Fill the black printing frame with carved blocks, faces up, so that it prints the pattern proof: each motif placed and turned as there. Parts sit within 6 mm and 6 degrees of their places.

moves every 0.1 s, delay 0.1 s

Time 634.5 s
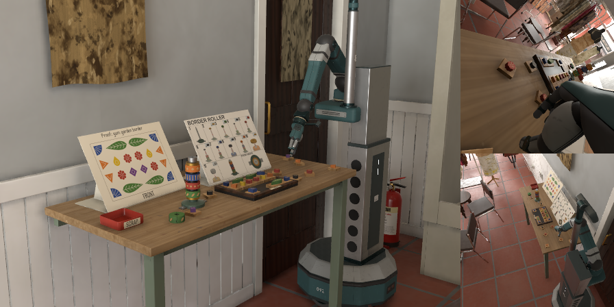C513 R570650905480598506465499406022t515521625i515573626m506543574e615526969

R493501557501509499500
R475501554501511499500
R462500549501513500500
R455500546500514500500
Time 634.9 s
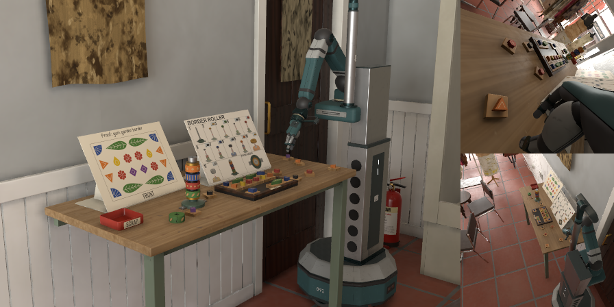C513 R566650929482598509453500412022t515521625i515573626m506543574e614519978

R455500548500514500500
R453500545501513500500
R448500538501512500500
R446500521500510500500
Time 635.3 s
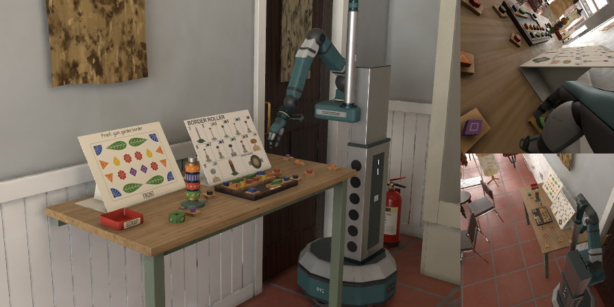C513 R547650947485598513436500423022t515521625i515573626m506543574e605519987

R448500499
R456500487500502501500
R469500486
R482500492
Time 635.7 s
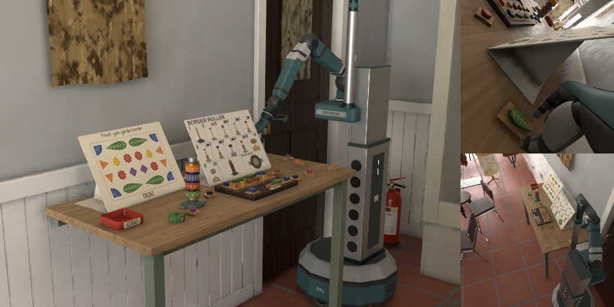C513 R526650946486598514430500428022t515521625i515573626m506543574e596527989

R492500497500500500500
hold
hold
hold
R502507498t500502500i500498500
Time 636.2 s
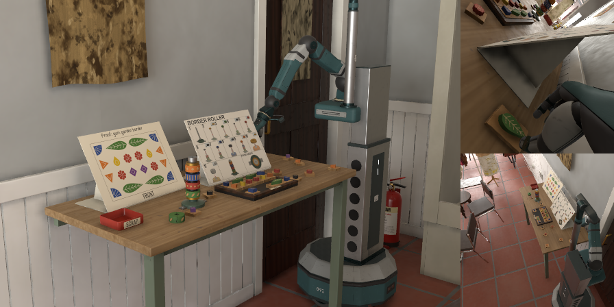C513 R524650945486598514430500428022t515521625i515573626m506543574e595528989

R504514495500499500500
R505517495
R503516497
R502514498
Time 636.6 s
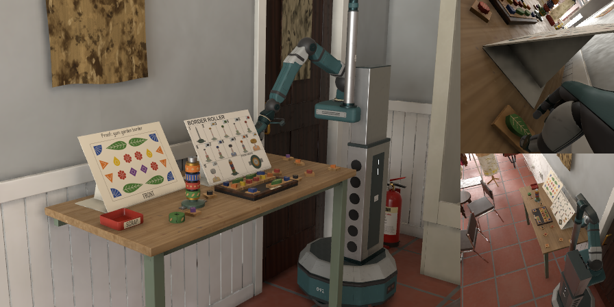C513 R526656943486598514431500427020t515523625i515571626m506543574e593532986

R501511499
R501509500
R500506500
R500503500500500500500
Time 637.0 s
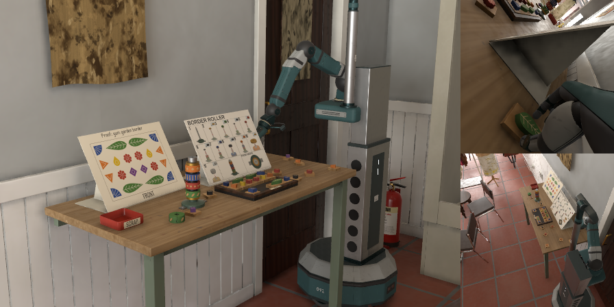C513 R526661943486598514431500427019t515523625i515571626m506543574e592535985

hold
hold
Rt500506500i500494500
hold
Rt500506500i500494500
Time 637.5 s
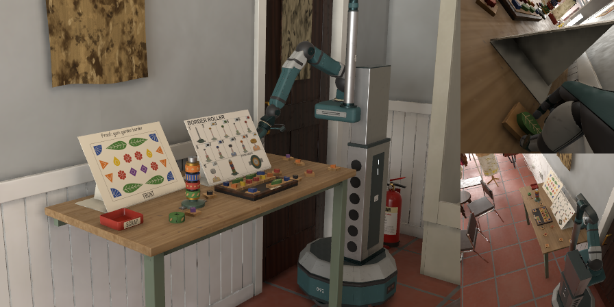C513 R526661943486598514431500427018t515524625i515570626m506543574e592535985

Rt500506500i500494500
Rt500505500i500494500
Rt500502499i500496499
Rt501505498i501493498m500500499
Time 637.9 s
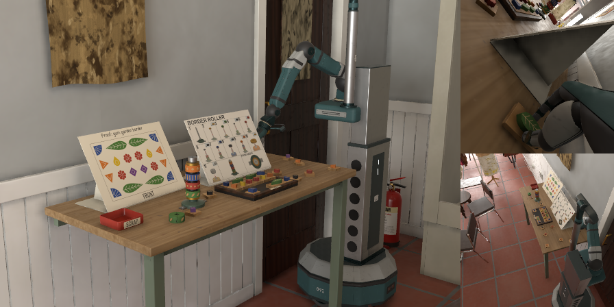C513 R526661943486598514431500427009t515529625i515564626m506543574e592535985

Rt501507497i501492497m500500497
R500499500t501509498i501492498
R500491500m500500497
R502482501m500500497
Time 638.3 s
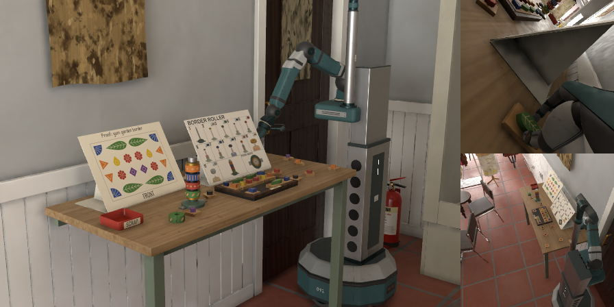C513 R526661943486598514431500427008t515530624i515563626m507543571e592535985

R510475506m500500497
R520473513
R532480521m500500497
R542490527
